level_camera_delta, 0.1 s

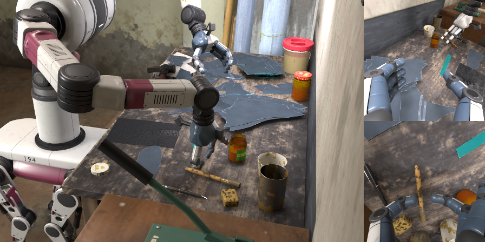R 73 725 1076, 6 99 10, 49 -12 86, 24, tips 0 -22 129, 23 102 129, 0 20 131, -23 101 131. L 122 585 1459, 33 57 -75, -92 0 -40, 79, tips 0 49 145, 23 -48 147, 0 -47 147, -23 -48 147. Camera 771, 0 48 88, 100 -1 0

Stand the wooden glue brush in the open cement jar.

R497521499500500500498t500500500i500501499m500499500r500502499 L500500500500500500501t500501500i500500500m500500500r500500500
